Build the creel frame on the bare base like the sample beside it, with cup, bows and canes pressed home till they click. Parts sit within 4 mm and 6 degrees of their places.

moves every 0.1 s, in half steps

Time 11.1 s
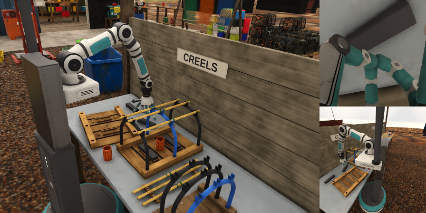C527 R479719648500600500554499584000t500496631i594469643m507504636r493504635l399467640e444565618

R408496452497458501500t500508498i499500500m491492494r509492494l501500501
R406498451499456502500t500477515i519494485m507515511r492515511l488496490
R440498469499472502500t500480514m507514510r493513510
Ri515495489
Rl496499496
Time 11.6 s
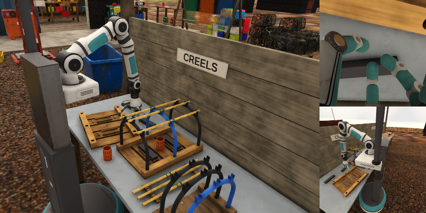C527 R461719639500600500527500596027t500478646i611464631m512517646r488517646l389464631e440558619

R501498498500500500500i502499498l498499498
hold
R499498497t500501500i501500499m500499500
R515504507500510500500t500497500i504499496m502502500r498503500
R534512517502522501500t500494500i504499496m504505500r496506500
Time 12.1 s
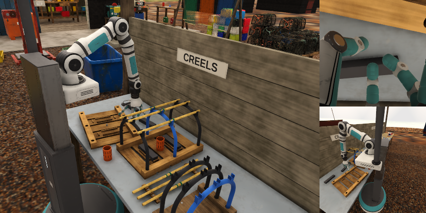C527 R463719639500600499530500595030t500477647i611464631m513519647r486518647l387463629e440559619

R551522527502532501500t500491500m506508500r494508500
R567528537500542500500t500490500i503499497m507509500r493509500
R568530539500544500500t500492500i502499498m505507500r495507500
R562528537501540498500
R549522527501532498500i502499498
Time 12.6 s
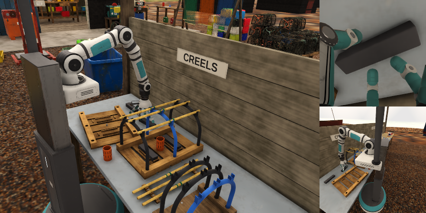C527 R480727649500600500562500578055t500464647i611464631m521529647r479529647l387463629e446572621

R532516517501522498500m501501500
R516508507503512499500
hold
hold
hold
